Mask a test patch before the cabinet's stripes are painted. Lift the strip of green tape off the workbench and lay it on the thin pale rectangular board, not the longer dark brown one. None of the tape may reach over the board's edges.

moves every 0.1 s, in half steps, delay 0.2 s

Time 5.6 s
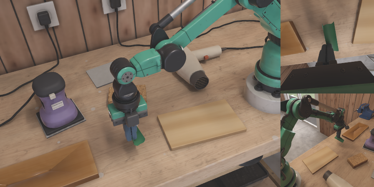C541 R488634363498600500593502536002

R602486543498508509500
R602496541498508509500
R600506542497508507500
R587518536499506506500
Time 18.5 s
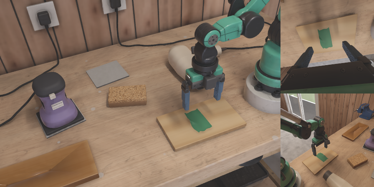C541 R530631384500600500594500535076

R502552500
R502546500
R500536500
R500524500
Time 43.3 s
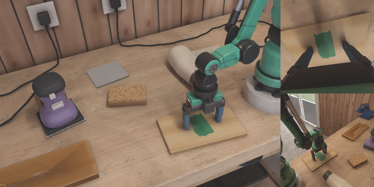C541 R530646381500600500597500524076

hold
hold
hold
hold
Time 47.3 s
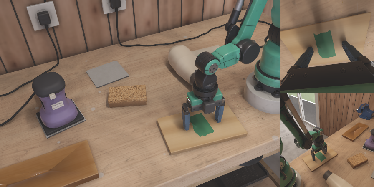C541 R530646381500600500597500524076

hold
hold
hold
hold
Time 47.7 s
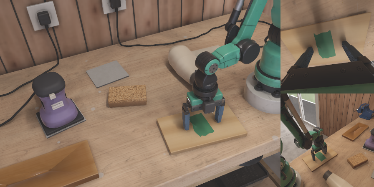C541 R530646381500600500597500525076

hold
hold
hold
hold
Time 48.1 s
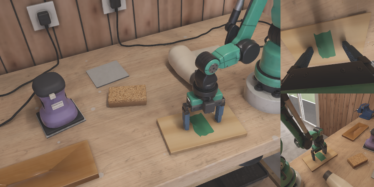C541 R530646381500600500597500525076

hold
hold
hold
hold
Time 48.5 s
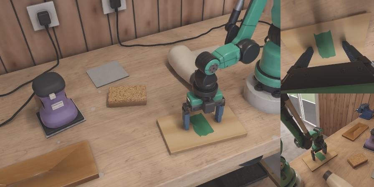C541 R530646381500600500597500525076

hold
hold
hold
hold
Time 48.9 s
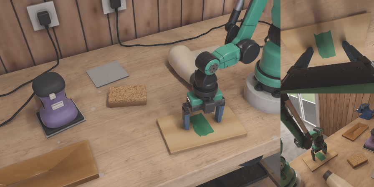C541 R530646381500600500597500525076

hold
hold
hold
hold
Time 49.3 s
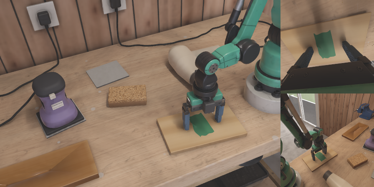C541 R530646381500600500597500525076

hold
hold
hold
hold
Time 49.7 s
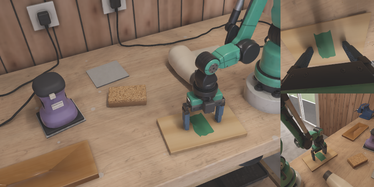C541 R530646381500600500597500525076

hold
hold
hold
hold
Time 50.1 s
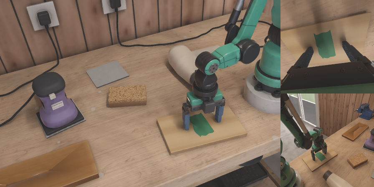C541 R530646381500600500597500525076

hold
hold
hold
hold
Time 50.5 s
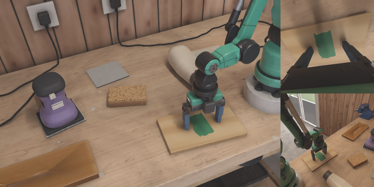C541 R530646381500600500597500525076

hold
hold
hold
hold
hold
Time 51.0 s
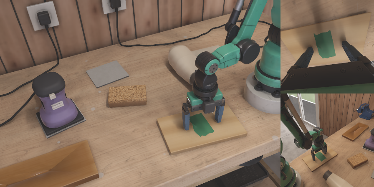C541 R530646381500600500597500525076

hold
hold
hold
hold
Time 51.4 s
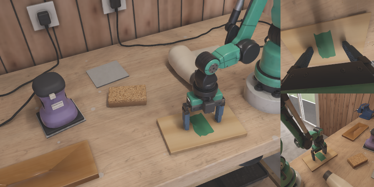C541 R530646381500600500597500525076

hold
hold
hold
hold
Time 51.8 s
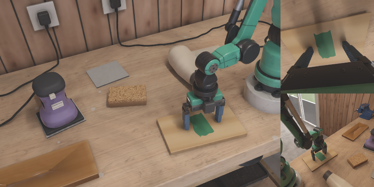C541 R530646381500600500597500525076

hold
hold
hold
hold
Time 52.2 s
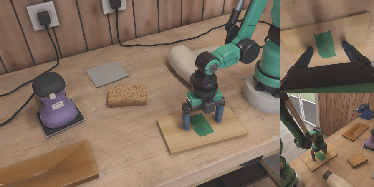C541 R530646381500600500597500525076

hold
hold
R500498500
R500496500
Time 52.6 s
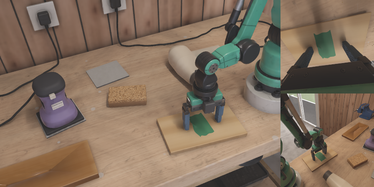C541 R530646381500600500597500525076

R500492500
R500486500
R500474500
R500462500
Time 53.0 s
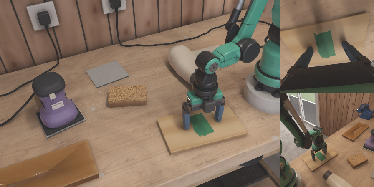C541 R530645381500600500597500525076

R500450500
R500446500
R500450500
R500460500
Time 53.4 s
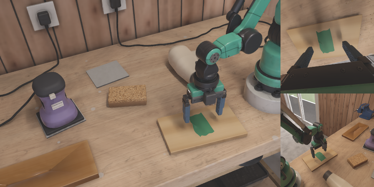C541 R530638381500600500597500525076

R500476500
hold
hold
hold
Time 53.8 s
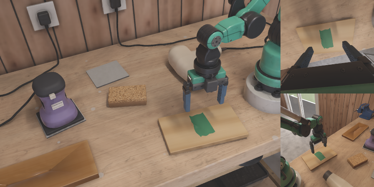C541 R530630381500600500597500525076

hold
hold
hold
hold
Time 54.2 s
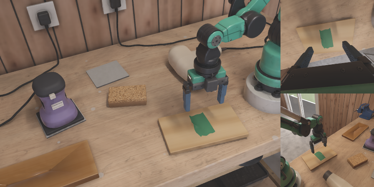C541 R530629381500600500597500525076

hold
hold
hold
hold
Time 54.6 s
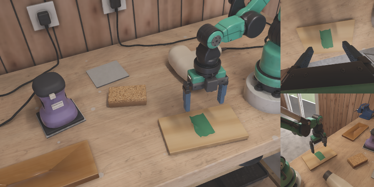C541 R530629381500600500597500525076

hold
hold
hold
hold
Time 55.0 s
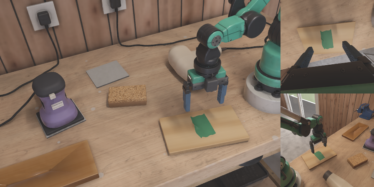C541 R530629381500600500597500525076

hold
hold
hold
hold
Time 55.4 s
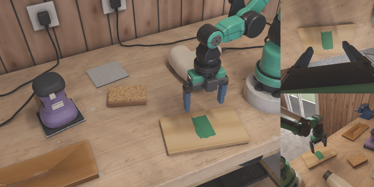C541 R530629381500600500597500525076

hold
hold
hold
hold
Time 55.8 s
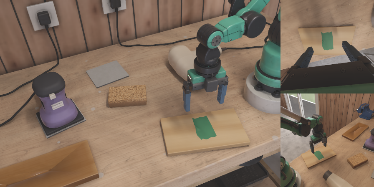C541 R530629381500600500597500525076

hold
hold
hold
hold
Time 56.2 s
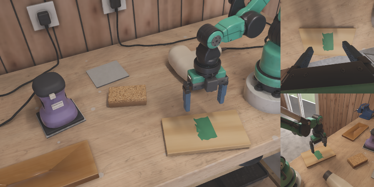C541 R530629381500600500597500525076

hold
hold
hold
hold
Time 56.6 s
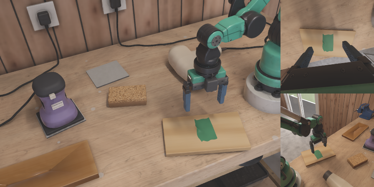C541 R530629381500600500597500525076

hold
hold
hold
hold
